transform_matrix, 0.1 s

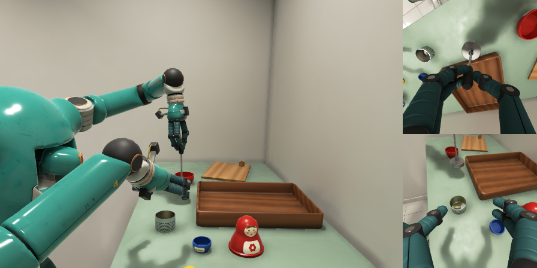R 438 -12 144, 16 80 -57, 99 -13 10, 79, tips 0 -49 145, 12 48 147, -12 48 147. L 424 268 209, 15 -8 -99, 28 96 -3, 5, tips 0 12 144, 12 -10 146, -12 -11 146. Base. Camera 595 -676 404, -10 98 -16, 99 11 2
right matrix: -0.006 0.987 0.159 0.438 0.580 -0.126 0.805 -0.012 0.815 0.097 -0.572 0.144; gripper: 0.079; thumb: 0.000 -0.049 0.145; index: 0.012 0.048 0.147; middle: -0.012 0.048 0.147
left matrix: -0.947 0.285 0.147 0.424 0.276 0.958 -0.077 0.268 -0.163 -0.032 -0.986 0.209; gripper: 0.005; thumb: 0.000 0.012 0.144; index: 0.012 -0.010 0.146; middle: -0.012 -0.011 0.146
base: 0.000 0.000 0.000

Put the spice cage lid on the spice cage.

right matrix: -0.092 0.991 0.101 0.416 0.545 -0.035 0.838 0.001 0.834 0.132 -0.536 0.116; gripper: 0.080
left matrix: -0.934 0.326 0.144 0.427 0.317 0.945 -0.083 0.206 -0.163 -0.032 -0.986 0.205; gripper: 0.000; thumb: 0.000 -0.003 0.137; index: 0.012 0.000 0.141; middle: -0.012 0.003 0.140
